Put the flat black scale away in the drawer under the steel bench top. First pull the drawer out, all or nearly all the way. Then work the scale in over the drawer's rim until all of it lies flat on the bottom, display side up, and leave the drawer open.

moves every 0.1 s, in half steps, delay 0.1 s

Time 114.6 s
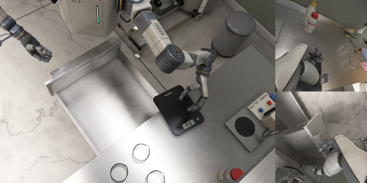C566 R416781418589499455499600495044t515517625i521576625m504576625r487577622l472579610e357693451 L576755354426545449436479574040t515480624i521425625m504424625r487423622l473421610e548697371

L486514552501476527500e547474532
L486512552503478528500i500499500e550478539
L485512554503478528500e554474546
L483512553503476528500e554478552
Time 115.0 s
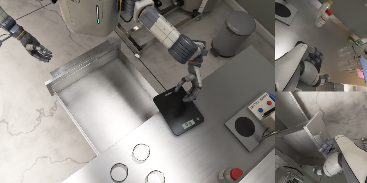C566 R416782418589499455499600496044t515517625i521576625m504576625r487577622l472579610e357694451 L572758366430528434429462559044t515483624i521424625m504423625r487423622l473421610e562689381

L484512552503476528500e551484556
L484514552503476528500e549490561
L484512550503478528500e545498564
L484512550503478528500e539502563
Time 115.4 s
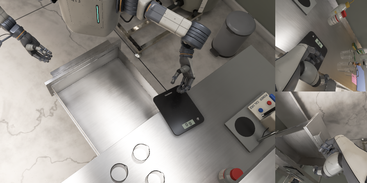C566 R416782418589499455499600496044t515517625i521576625m504576625r487577622l472579610e357694451 L569760376438517423429448547044t515483624i521424625m504423625r487423622l473421610e570687391

L487516548501478527500e539506571
L487518546501478527500e533512569
L488522544503476528500e526518565
L489524540503476528500e519520557
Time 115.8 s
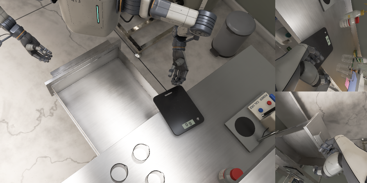C566 R416782418589499455499600495044t515517625i521576625m504576625r487577622l472579610e357694451 L567764387452505412435431532044t515483624i521424625m504423625r487423622l473421610e580689409

L492526535503476528500e515524550
L495526532503476528500
L497526526503478528500
L496528522503478526500
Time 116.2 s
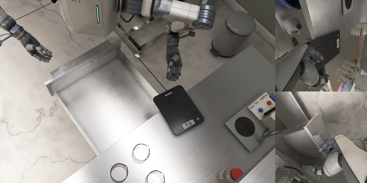C566 R416782418589499455499600495044t515517625i521576625m504576625r487577622l472579610e357694451 L566769394467498406445419521044t515483624i521424625m504423625r487423622l473421610e582694417

L499528520501476525500
L499530518501476527500
L500532516503476528500
L500534515503476528500
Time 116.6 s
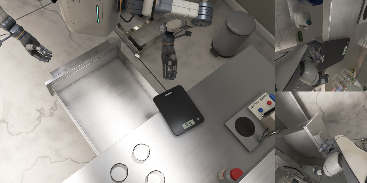C566 R416782418589499455499600495044t515517625i521576625m504576625r487577622l472579610e357694451 L567775398485494401460409512044t515483624i521424625m504423625r487423622l473421610e583699425

L501534513503476528500
L503534511503476528500
L504536509503476528500
L504534501503478526500
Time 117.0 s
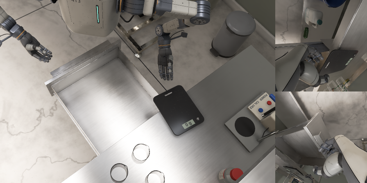C566 R416782418589499455499600495044t515517625i521576625m504576625r487577622l472579610e357694451 L568783400505495400479402504044t515483624i521424625m504423625r487423622l473421610e583703431

L505532491502480523500e498514499
L505528481502484521500e497514489
L506526471503486518500
L506518471503490511500
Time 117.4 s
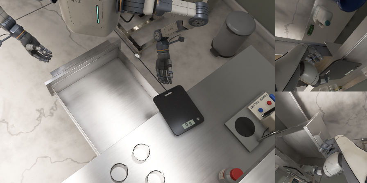C566 R416782418589499455499600496044t515517625i521576625m504576625r487577622l472579610e357694451 L570790398520498402496400501044t515483624i521424625m504423625r487423622l473421610e582707432

L502508484500494506500
hold
hold
L506502479
